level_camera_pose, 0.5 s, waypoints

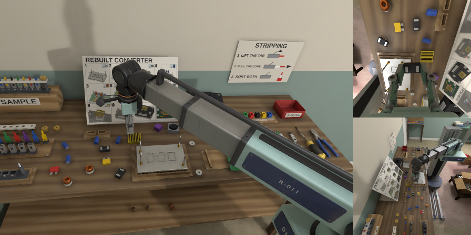R -123 615 658, -1 100 0, -23 0 97, 39. Base. Camera 753, 6 64 76, 100 -9 0
R469654415499600500477500597039 B500500500

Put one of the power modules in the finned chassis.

R491668401500600501484499599029
